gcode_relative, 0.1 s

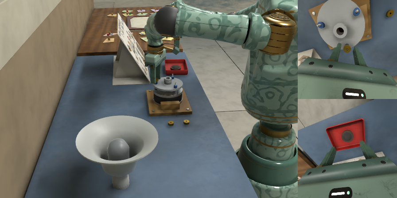R 536 -340 125, 0 0 -100, -35 94 0, 75. L 509 59 124, 0 -1 -100, 8 100 -1, 38. Base. Camera 86 1215 688, 32 -82 -47, -93 -36 -1

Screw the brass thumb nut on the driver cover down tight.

T2 G91 G1 X0.0 Y0.0 Z0.0 A0.2 B-0.1 C12.8 S38.4
